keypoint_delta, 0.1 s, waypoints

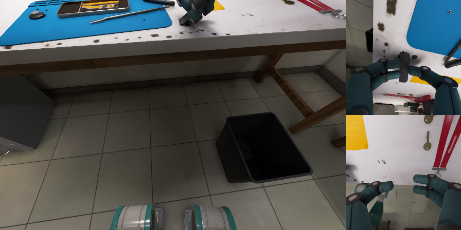R 232 29 327, 2 100 1, 97 -3 25, 35, tips 0 -27 129, 12 26 130, -12 26 130. L 40 103 302, 38 91 17, -43 1 90, 12, tips 0 17 129, 12 -13 131, -12 -13 131. Base. Head 0 57. Camera 867, 0 84 54, 100 0 0

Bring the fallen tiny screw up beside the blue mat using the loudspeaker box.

R500499499496501501504501503t500500500i500501500m500501500 L501494501502500496498500504t500499500i500501499m500501499 B500500500 E500498
